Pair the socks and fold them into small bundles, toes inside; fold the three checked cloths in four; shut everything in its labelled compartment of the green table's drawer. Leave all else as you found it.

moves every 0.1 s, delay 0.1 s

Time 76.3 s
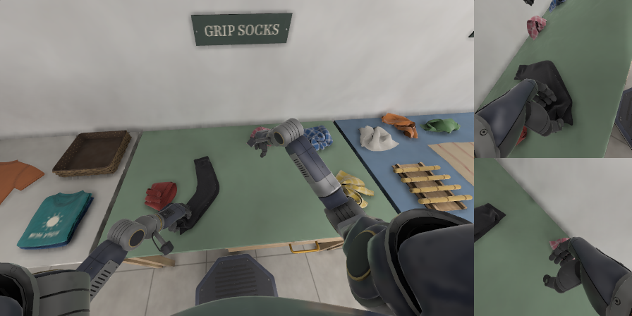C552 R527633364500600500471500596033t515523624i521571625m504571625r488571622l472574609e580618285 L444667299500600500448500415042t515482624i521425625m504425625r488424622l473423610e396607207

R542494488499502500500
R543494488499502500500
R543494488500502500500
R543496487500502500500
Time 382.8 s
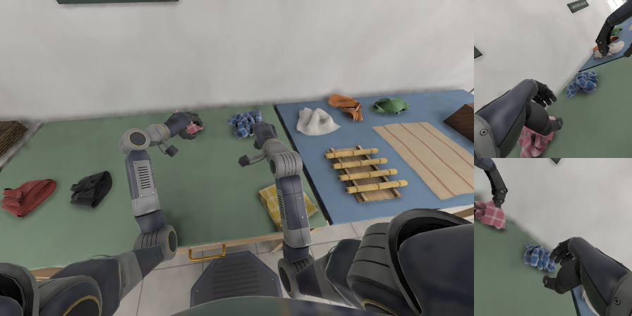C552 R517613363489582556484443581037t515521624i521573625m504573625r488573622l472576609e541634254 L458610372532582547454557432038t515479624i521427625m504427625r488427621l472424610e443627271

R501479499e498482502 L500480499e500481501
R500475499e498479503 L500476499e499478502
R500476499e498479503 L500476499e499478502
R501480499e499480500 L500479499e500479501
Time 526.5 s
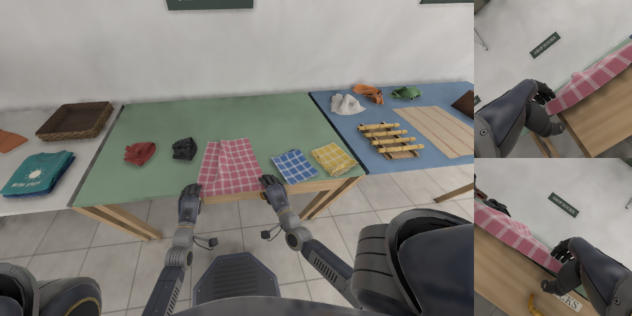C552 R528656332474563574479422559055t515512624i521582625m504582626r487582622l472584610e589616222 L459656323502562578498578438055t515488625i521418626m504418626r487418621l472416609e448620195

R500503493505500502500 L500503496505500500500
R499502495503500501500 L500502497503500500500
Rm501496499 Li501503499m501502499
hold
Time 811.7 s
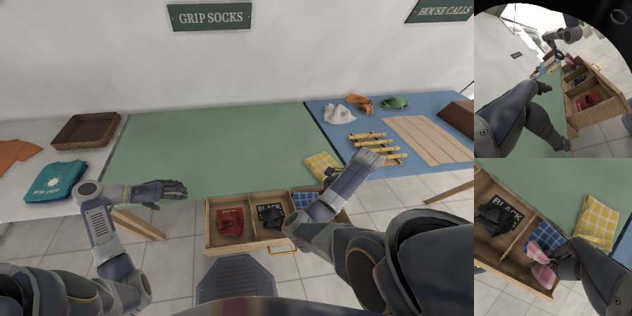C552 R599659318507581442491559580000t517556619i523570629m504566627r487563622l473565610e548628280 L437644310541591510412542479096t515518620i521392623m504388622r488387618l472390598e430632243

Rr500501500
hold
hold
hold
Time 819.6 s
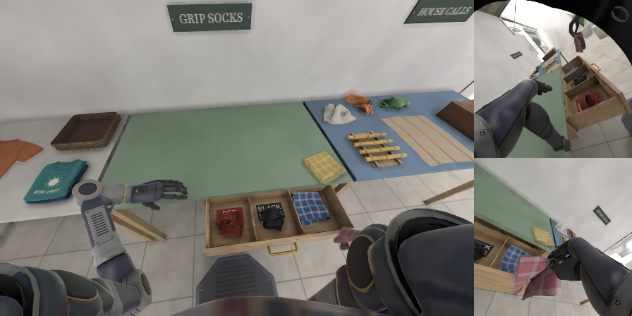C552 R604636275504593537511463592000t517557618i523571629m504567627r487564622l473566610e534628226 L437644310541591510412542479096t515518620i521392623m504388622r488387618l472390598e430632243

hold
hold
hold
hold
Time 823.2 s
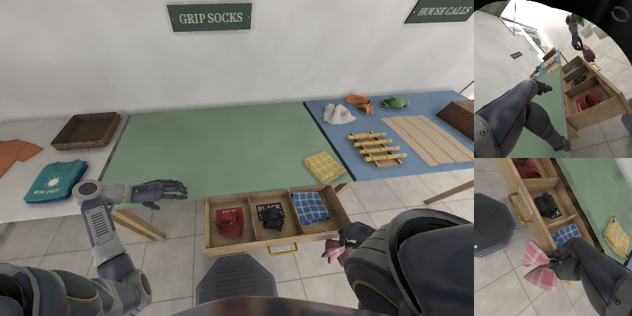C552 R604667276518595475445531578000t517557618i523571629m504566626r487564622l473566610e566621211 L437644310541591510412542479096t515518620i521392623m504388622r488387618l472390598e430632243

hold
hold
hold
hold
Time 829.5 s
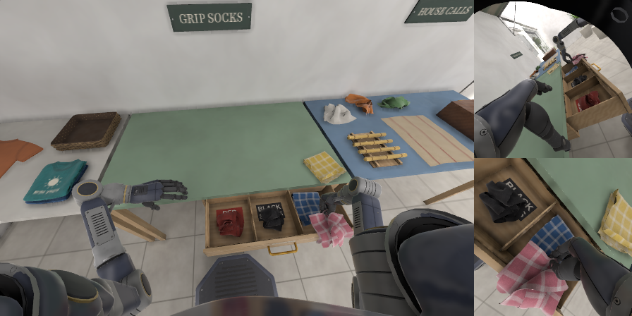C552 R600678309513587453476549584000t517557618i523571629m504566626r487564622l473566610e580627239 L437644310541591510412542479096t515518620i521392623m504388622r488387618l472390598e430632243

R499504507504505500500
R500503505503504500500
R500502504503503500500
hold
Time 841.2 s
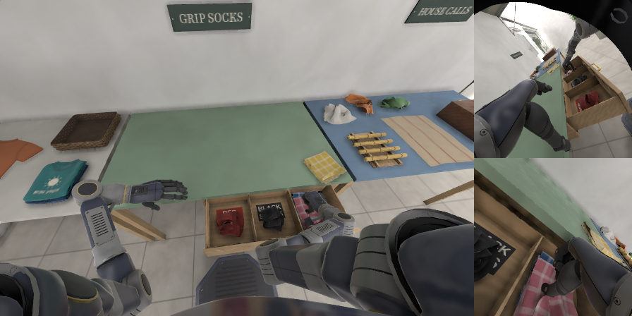C552 R584691328497597522486477596009t512507624i520535573m506528594r491533567l481533562e525629262 L437644310541591510412542479096t515518620i521392623m504388622r488387618l472390598e430632243

R500500499m500500496
R499502499m500500496
R498505499500499500500m500501496
R498508499m500501496
R499511498500499500500m500501496
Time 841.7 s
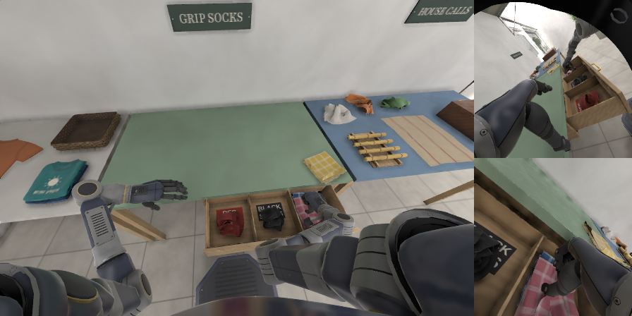C552 R583692328497597522485477596010t512507624i519535572m506529589r491533567l481533562e525629262 L438644310541591510412542479096t515518620i521392623m504388622r488387618l472390598e430632243

R501512498500499500500m500501496
R503512498500498500500m500501496
R506508499500497500500m500501496
R509504500500497500500m500501496
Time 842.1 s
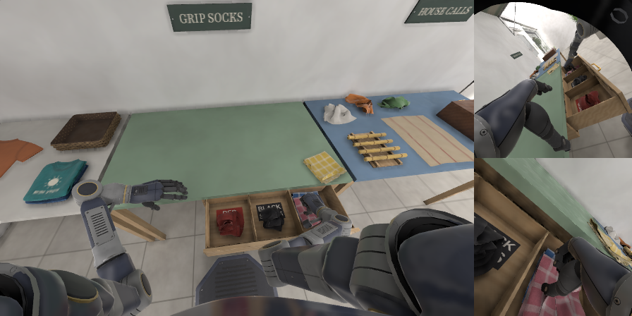C552 R583697327496597522483478596010t512507624i519535572m506530583r491533567l481533562e528630261 L438644310541591510412542479096t515518620i521392623m504388622r488387618l472390598e430632243

R512500500500496499500m500501496
R514499499499496499500m500502497
R514499500499495500500m500502497
R512500498499495500500m500502497
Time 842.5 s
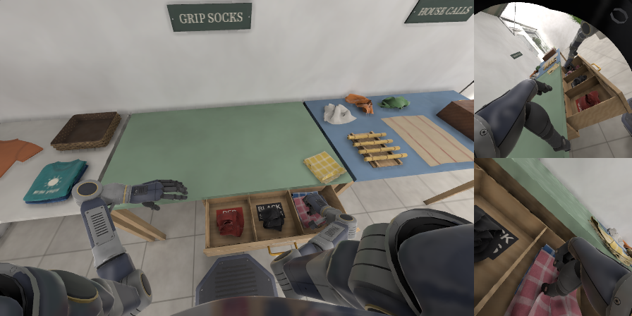C552 R588698328496598521477479595011t512507624i519535572m506532578r491533567l481533562e538633254 L437644310541591510412542479096t515518620i521392623m504388622r488387618l472390598e430632243

R511500495499495500500m500502497
R510498498500495500500m500502497
R509497499500496500500m500502497
R507497498500497500500
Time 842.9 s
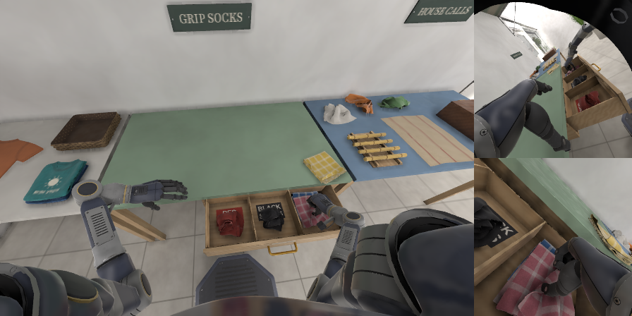C552 R593698327494598518470481593013t512507624i519535572m506534574r491533567l481533562e558633239 L437644310541591510412542479096t515518620i521392623m504388622r488387618l472390598e430632243

R504498498
R501499499
hold
hold
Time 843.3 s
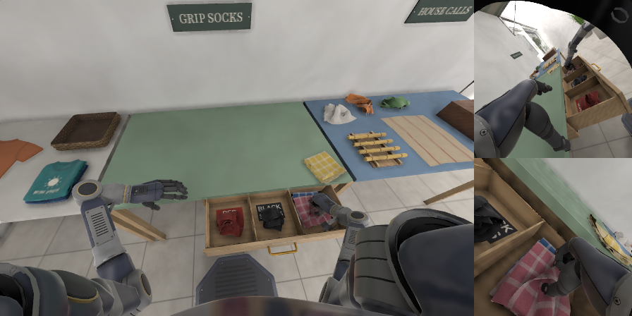C552 R595697327494598518467481593013t512507624i519535572m506536572r491533567l481533562e563632238 L437644310541591510412542479096t515518620i521392623m504388622r488387618l472390598e430632243

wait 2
R500498499
R499494499
R498490500
R495488500
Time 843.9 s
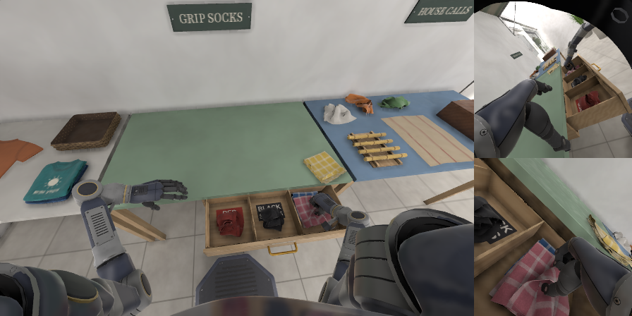C552 R595696326494598518467481593013t512507624i519535572m506536572r491533567l481533562e562632238 L437644310541591510412542479096t515518620i521392623m504388622r488387618l472390598e430632243

R492489500
R490494500500501500500
R488499500501503500500e462505521
R488499501501503500500
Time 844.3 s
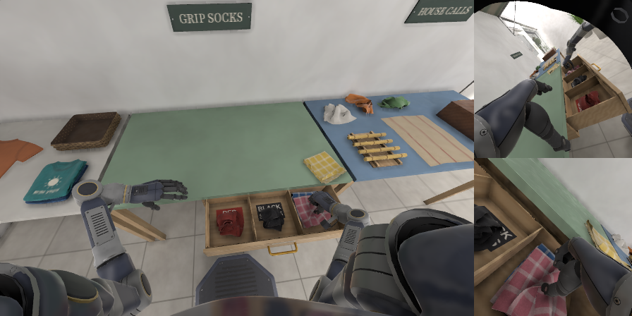C552 R592692327494598518468481593013t512507624i519535572m506536572r491533567l481533562e556633239 L437644310541591510412542479096t515518620i521392623m504388622r488387618l472390598e430632243

R487498503501503500500
R484502501500502500500
R484510498499502501500
R490514498
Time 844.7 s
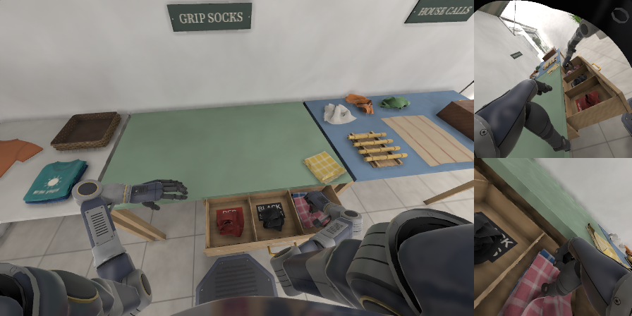C552 R586693328495598520472479594013t512507624i519535572m506536572r491533567l481533562e535632258 L438644310541591510412542478096t515518620i521392623m504388622r488387618l472390598e430632243

R495516498
R499515498500500500500
R502511499
R502506499
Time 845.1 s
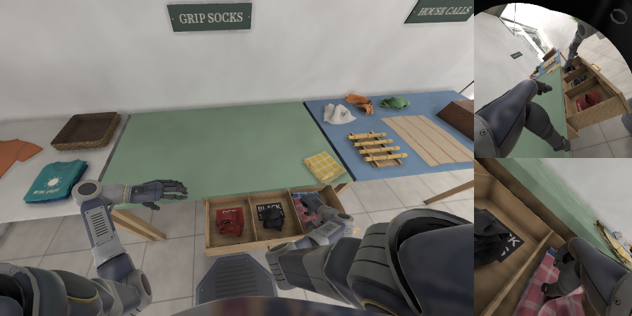C552 R583699328494598520474479594013t512507624i519535572m506536572r491533567l481533562e533632260 L437644310541591510412542479096t515518620i521392623m504388622r488387618l472390598e430632243

R506502499500499500500
R508500499e513503493
R511500498501498500500e514503494
R511500497501498500500e515503492
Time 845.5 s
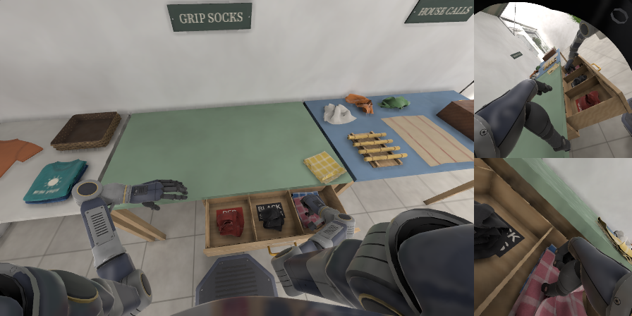C552 R586701327494598520473480594013t512507624i519535572m506536572r491533567l481533562e538633257 L438644310541591510412542479096t515518620i521392623m504388622r488387618l472390598e430632243

R509501495499498500500e510501500
R508500496e503499512
R508499498500498500500e502498517
R508499498499498499500e503498515
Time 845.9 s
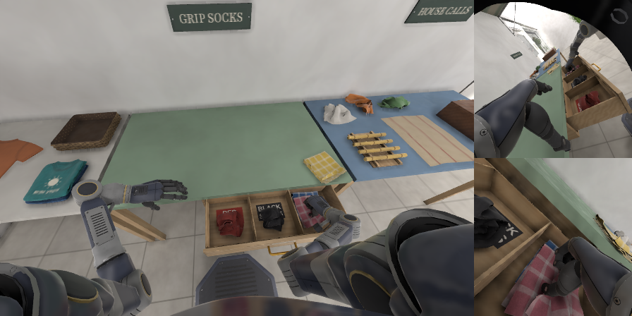C552 R590701326494598519470480593013t512507624i519535572m506536572r491533567l481533562e542633258 L437644310541591510412542479096t515518620i521392623m504388622r488387618l472390598e430632243

R507499497499498499500e503499512
R505499498
R503499498
hold
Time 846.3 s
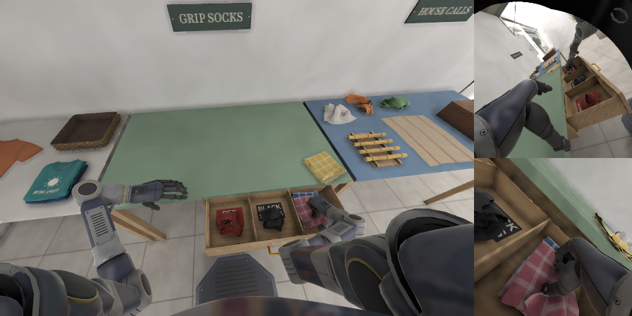C552 R593701325494598518467481593013t512507624i519535572m506536572r491533567l481533562e543633263 L437644310541591510412542478096t515518620i521392623m504388622r488387618l472390598e430632243

hold
hold
R501500498
R503500497500499500500
R504499496500498500500
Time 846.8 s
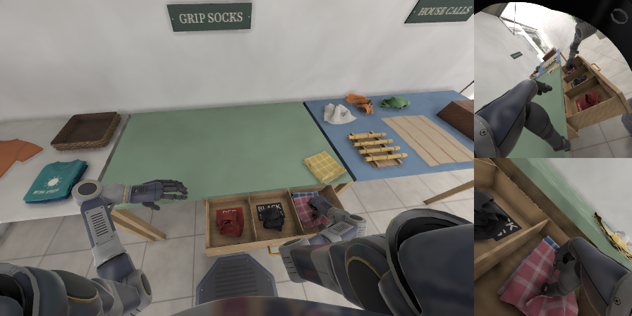C552 R593701325494598518467481593013t512507624i519535572m506536572r491533567l481533562e543633263 L437644310541591510412542479096t515518620i521392623m504388622r488387618l472390598e430632243

R506498495500498500500
R506498494500498500500
R506498495500498500500
R507498496500498500500
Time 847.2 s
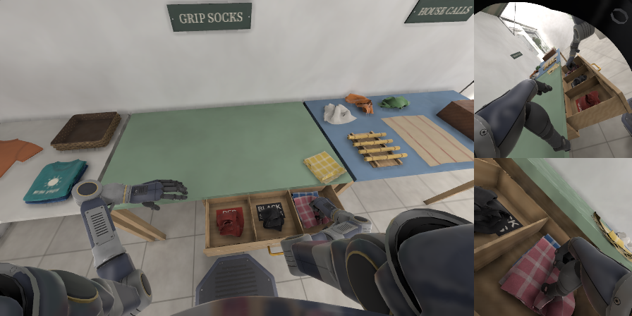C552 R596701323493598518464481592013t512507624i519535572m506536572r491533567l481533562e544632266 L437644310541591510412542479096t515518620i521392623m504388622r488387618l472390598e430632243

R508498495499497500500
R507498495499497500500
R507497497499498500500
R507497497499498500500
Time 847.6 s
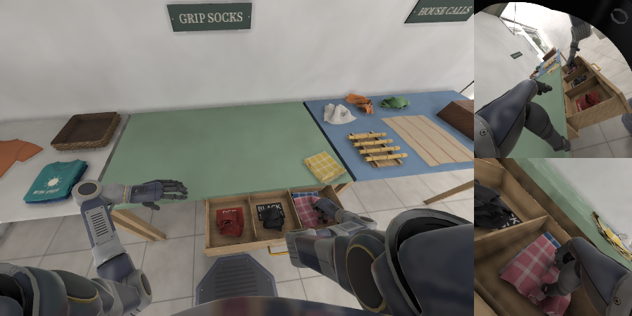C552 R599700321493598516461482590013t512507624i519535572m506536572r491533567l481533562e547631270 L437644310541591510412542479096t515518620i521392623m504388622r488387618l472390598e430632243

R508497497500498499500
R508497498500497499500
R507497498
R506497499500498500500
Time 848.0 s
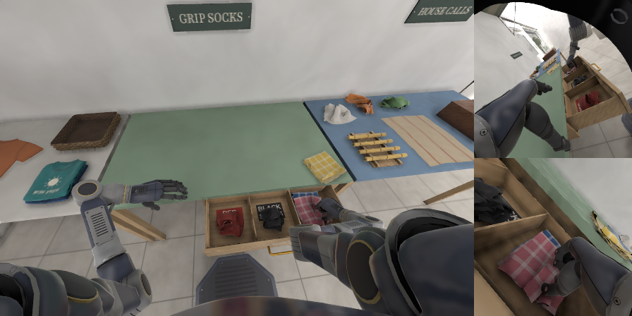C552 R602699320493599516457483589013t512507624i519535572m506536572r491533567l481533562e551630273 L437644310541591510412542479096t515518620i521392623m504388622r488387618l472390598e430632243

R504498499
hold
hold
R500499499
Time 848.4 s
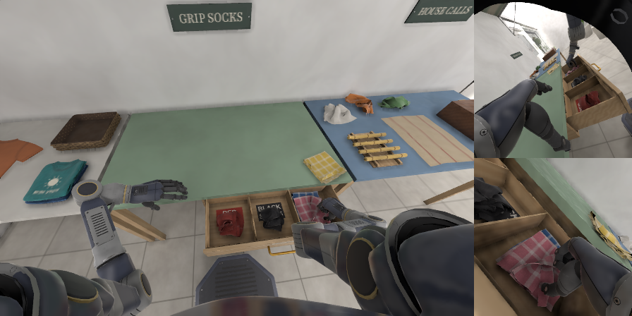C552 R604698320493599515456483588013t512507624i519535572m506536572r491533567l481533562e553630275 L437644310541591510412542479096t515518620i521392623m504388622r488387618l472390598e430632243

hold
hold
hold
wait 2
R501500499500499500500
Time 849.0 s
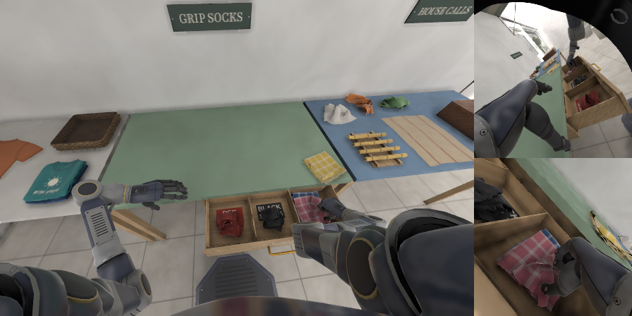C552 R604698320493599515456483588013t512507624i519535572m506536572r491533567l481533562e553630275 L437644310541591510412542479096t515518620i521392623m504388622r488387618l472390598e430632243

R503501500499498500500
R504501500498497499500
R505502500498496499500
R505502501498495499500
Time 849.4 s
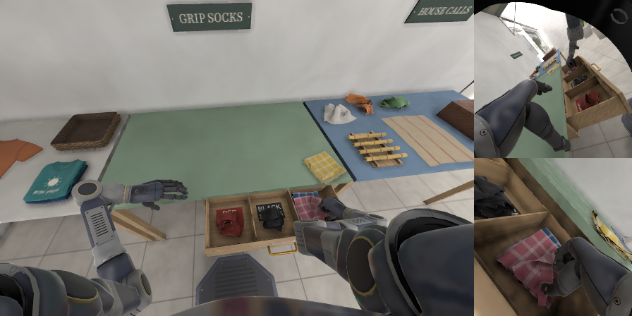C552 R605699320493599513453485587013t512507624i519535572m506536572r491533567l481533562e555629277 L437644310541591510412542479096t515518620i521392623m504388622r488387618l472390598e430632243

R506501501498495498500
R506501500498496498500
R506501501498496499500
R506501500498496499500
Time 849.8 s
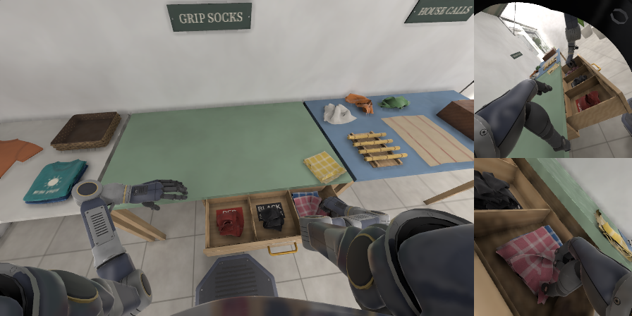C552 R608700321494599510447489584013t512507624i519535572m506536572r491533567l481533562e559628279 L437644310541591510412542479096t515518620i521392623m504388622r488387618l472390598e430632243

R505501501498497499500
R504501500499498499500
R504500500500498499500
hold
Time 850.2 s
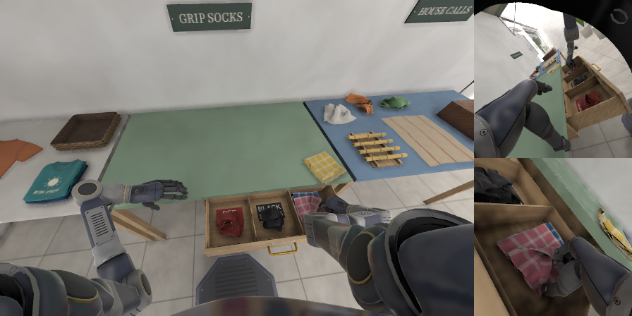C552 R610700321495600507443491582013t512507624i519535572m506536572r491533567l481533562e562626281 L437644310541591510412542479096t515518620i521392623m504388622r488387618l472390598e430632243

hold
hold
R502498500500498500500
R505496500499496500500
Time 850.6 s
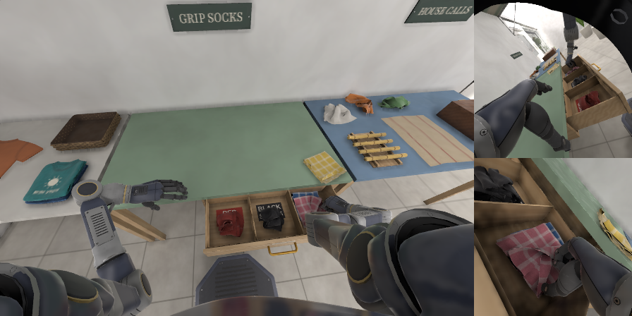C552 R610700321495600507442491581013t512507624i519535572m506536572r491533567l481533562e563626281 L437644310541591510412542479096t515518620i521392623m504388622r488387618l472390598e430632243

R503492500499496499500
R499488501498497499500
R495486500498496498500
R493485500498495498500
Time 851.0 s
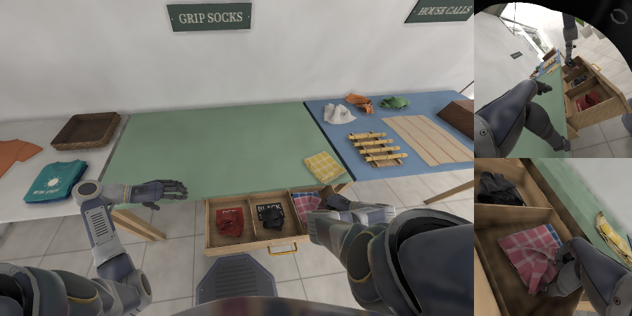C552 R611697322496600505437494578013t512507624i519535572m506536572r491533567l481533562e564625282 L437644310541591510412542479096t515518620i521392623m504388622r488387618l472390598e430632243

R492486498497494498500
R492488497497494498500
R492492497498495498500
R493494498499496499500
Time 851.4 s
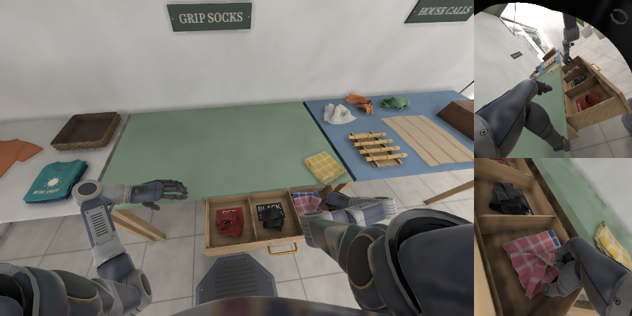C552 R608691321499600501431499572013t512507624i519535572m506536572r491533567l481533562e560626282 L437644310541591510412542479096t515518620i521392623m504388622r488387618l472390598e430632243

hold
hold
hold
R500499499
Rt503501500i501500515m500503519r499502519l501501515
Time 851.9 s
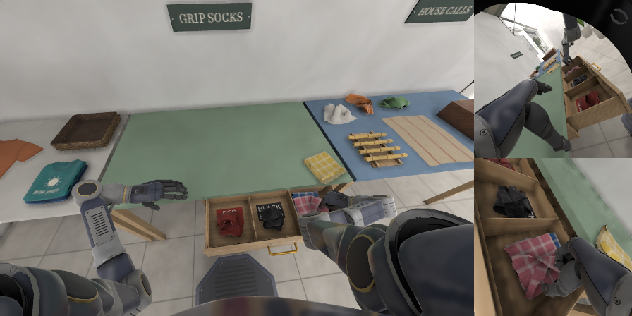C552 R607690321500600500429500570013t512507624i519535572m506536572r491533567l481533562e559627281 L437644310541591510412542479096t515518620i521392623m504388622r488387618l472390598e430632243

R499499498500498500500t503509500i501519544m498537552r497534552l496522541
R498498496500497499500t502509500i501540549m498539548r497543550l492544543
R497497495500495499500t500508500
R496497494499494499500t500496500i500522510m500512505
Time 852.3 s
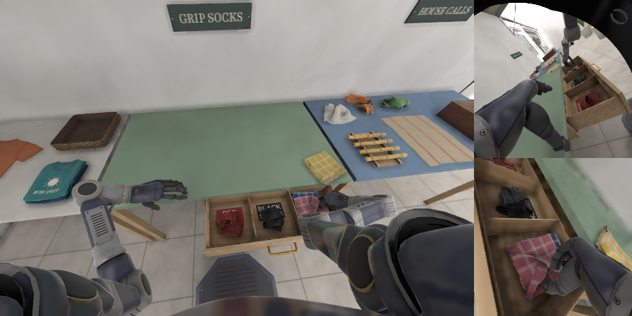C552 R606690320501600500427500569028t515514624i521552615m504562620r488558616l476553602e558627280 L437644310541591510412542479096t515518620i521392623m504388622r488387618l472390598e430632243

R497497493499494499500t500502500i500501501m500500501
R496498493499493499500t500498500i500501501m500501501
R495498494499493499500t500505500m500501500
R495498495499493499500t501509499i500499500m500499499
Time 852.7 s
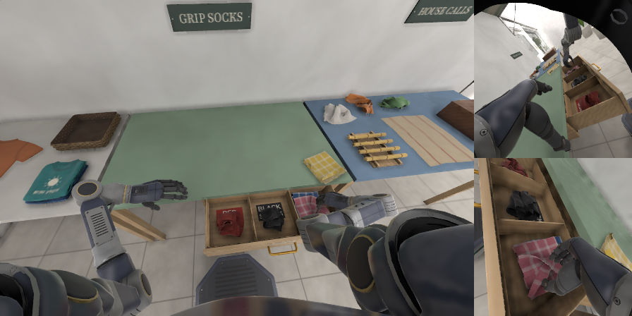C552 R605689317502600499421503561042t515515624i521572625m504573625r488575622l473577609e558628279 L437644310541591510412542479096t515518620i521392623m504388622r488387618l472390598e430632243

R495498495500493499500t500504500i500501500m500501500
R494499495500493499500m500501500
R494500495499494499500
R494500496499493499500
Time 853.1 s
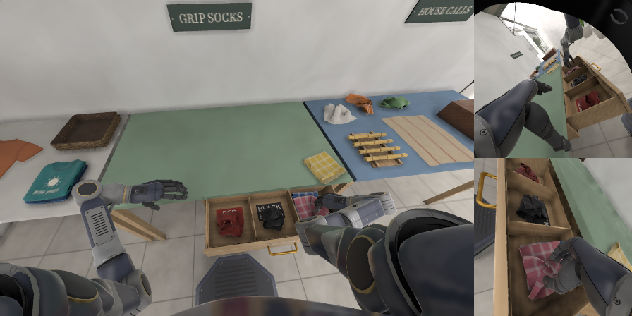C552 R603688315504600498415504552039t515520624i521573625m504574625r488575622l473577609e557628278 L437644310541591510412542479096t515518620i521392623m504388622r488387618l472390598e430632243

R494500496500493500500e498499502
R494500496500493500500
R494501497500493500500
R493502497499493499500
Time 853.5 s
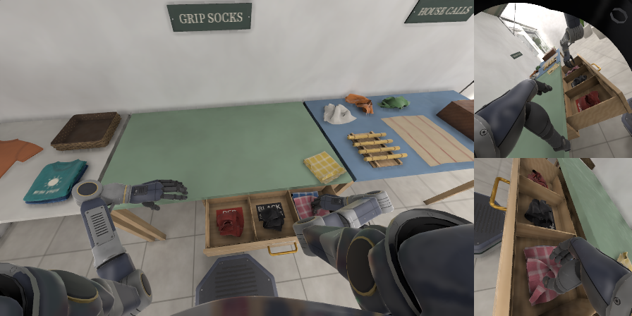C552 R600689314505600498410505543040t515519624i521574625m504575625r488575622l473577609e555629277 L437644310541591510412542479096t515518620i521392623m504388622r488387618l472390598e430632243

R493502496499493499500
R493502496500493500500
R492503497500494500500
R492504498500494500500
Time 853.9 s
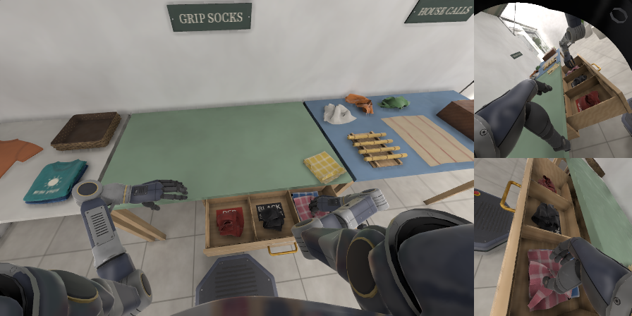C552 R597690313506600498406507533040t515519624i521574625m504575625r488575622l473577609e554629276 L437644310541591510412542479096t515518620i521392623m504388622r488387618l472390598e430632243

R494503498500495500500
R495502498500496500500
R497501499
hold
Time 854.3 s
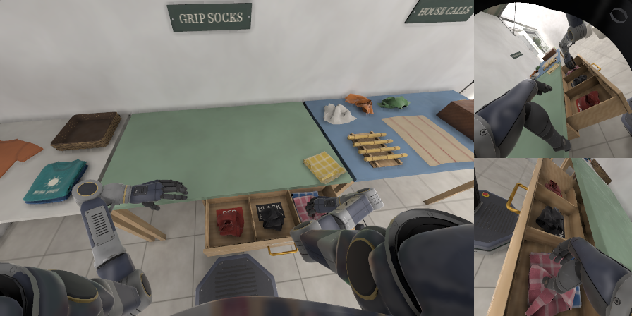C552 R594691312507600498404507526040t515519624i521574625m504575625r488575622l473577609e553630274 L437644310541591510412542479096t515518620i521392623m504388622r488387618l472390598e430632243

hold
R500502498
R500504497500501500500
R500506496
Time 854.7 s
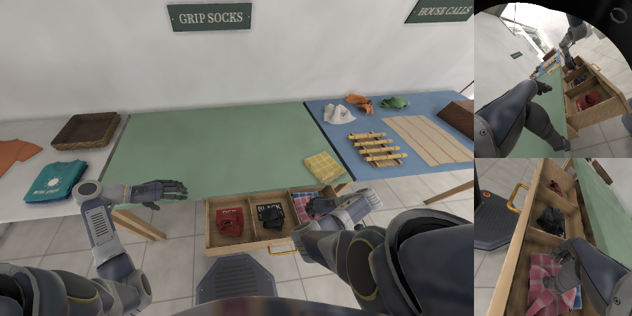C552 R594692312507600498403507525040t515519624i521574625m504575625r488575622l473577609e553630274 L437644310541591510412542479096t515518620i521392623m504388622r488387618l472390598e430632243

R500508496500501500500
R500509496500502500500
R500509496
R500509496501502500500
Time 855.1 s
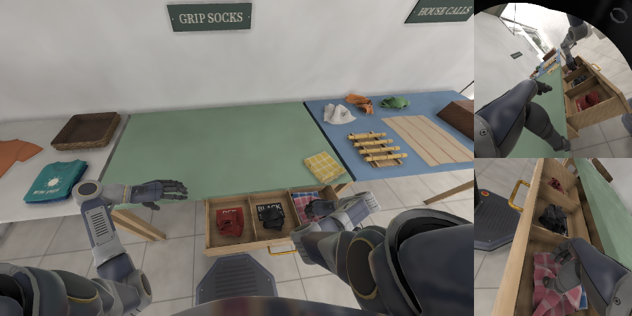C552 R594696310506600497404507527040t515519624i521574625m504575625r488575622l473577609e553630273 L437644310541591510412542479096t515518620i521392623m504388622r488387618l472390598e430632243

R501510497
R501510498500501500500
R501509499
R501507499
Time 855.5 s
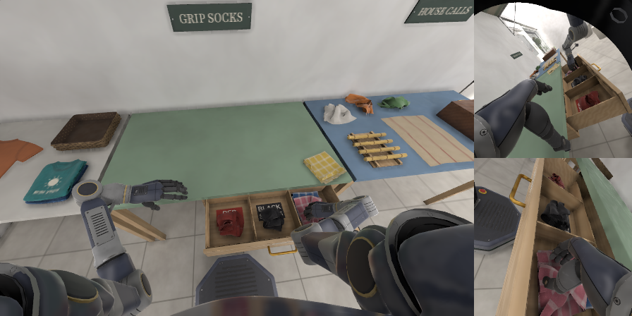C552 R594700310506600498405507529040t515519624i521574625m504575625r488575622l473577609e554630273 L437644310541591510412542479096t515518620i521392623m504388622r488387618l472390598e430632243

R501504499500501499500
R501502499
hold
hold
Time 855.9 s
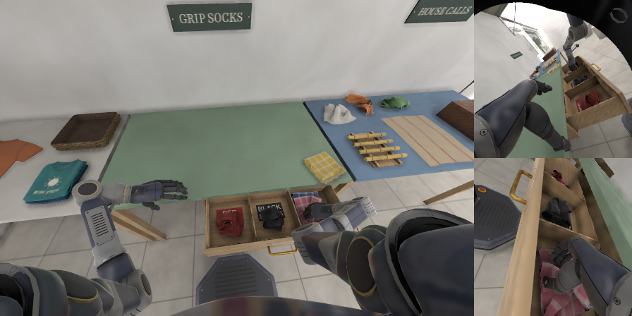C552 R595702309507600497405507530040t515519624i521574625m504575625r488575622l473577609e554630273 L437644310541591510412542479096t515518620i521392623m504388622r488387618l472390598e430632243

hold
Rt500505500i500495500m500495500r500495500l500494500
hold
Rt500505500i500495500r500495500l500495500
Rt500504500i500494500m500495500r500495500l500495500
Rt500504500i500495500r500495500l500495500
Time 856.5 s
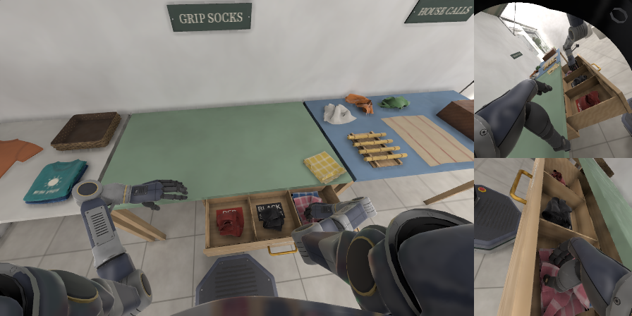C552 R595702310507600498405508530030t515524624i521569626m504570625r488570622l473571609e554630273 L437644310541591510412542479096t515518620i521392623m504388622r488387618l472390598e430632243

Rt500504500i500494500m500495500r500495500l500495500
Rt500505500i500494500m500495500r500495500l500496500
Rt500505500i500494500m500495500r500495500l500496500
Rt500504500i500494500m500495500r500495500l500496500
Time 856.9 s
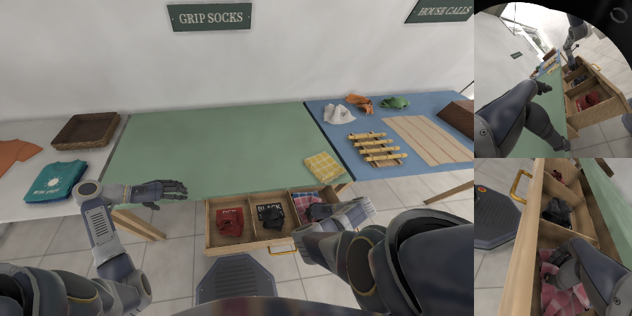C552 R595702310507600498405508530019t515529624i521562626m504564625r488564622l472565609e554630273 L437644310541591510412542479096t515518620i521392623m504388622r488387618l472390598e430632243

Rt500505500i500494500m500495500r500495500l500496500
Rt500505500i500494500m500495500r500495500l500496500
Rt500505500i500494500m500495500r500495500l500496500
Rt500505500i500493499m500495500r500495500l500496500
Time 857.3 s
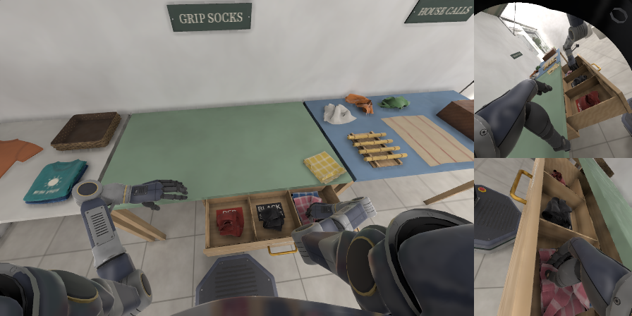C552 R595702310507600498405508530007t515535625i521555626m504558625r488558622l472560609e554630273 L437644310541591510412542479096t515518620i521392623m504388622r488387618l472390598e430632243

Rt500505500i500493498m500495500r500495500l500495500
Rt500506500m500495500r500495500l500495500
Rt500507500m500495500r500495500l500495500
R501499499t500505499m500495500r500495500l501495500
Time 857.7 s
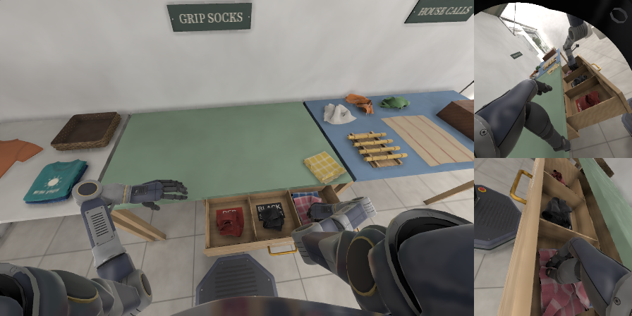C552 R595702310507600498405508530000t515538625i521551626m504552626r488551622l472554609e554630273 L437644310541591510412542479096t515518620i521392623m504388622r488387618l472390598e430632243

Rt501516494i499491497m501496498
Rt503529488i498484494m501493496
Rt504537481i497480490m501491494l500499500
hold
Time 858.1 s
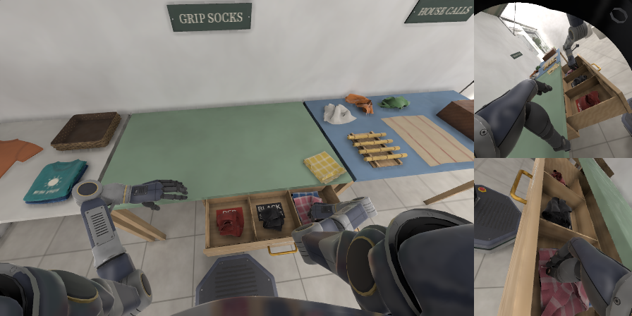C552 R595702309507600498405507530000t515540625i522550626m504550626r488547622l473549609e554630273 L437644310541591510412542479096t515518620i521392623m504388622r488387618l472390598e430632243

R501499499i496482491
R502500499t506533483
hold
hold
